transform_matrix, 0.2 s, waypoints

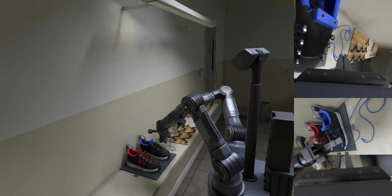R 457 -112 152, 19 61 -77, -19 -75 -64, 13. L 507 -70 109, 21 -68 -70, 15 -68 71, 2. Base. Camera -37 1133 719, 48 -85 -23, -87 -48 -4
right matrix: 0.964 -0.188 0.190 0.457 -0.266 -0.745 0.611 -0.112 0.027 -0.640 -0.768 0.152; gripper: 0.013
left matrix: 0.967 0.145 0.208 0.507 0.250 -0.685 -0.684 -0.070 0.043 0.714 -0.699 0.109; gripper: 0.002
base: 0.000 0.000 0.000

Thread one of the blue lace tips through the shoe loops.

right matrix: 0.960 -0.215 0.178 0.454 -0.278 -0.684 0.675 -0.092 -0.023 -0.697 -0.716 0.141
left matrix: 0.952 0.223 0.208 0.492 0.304 -0.649 -0.697 -0.058 -0.020 0.727 -0.686 0.109; gripper: 0.000
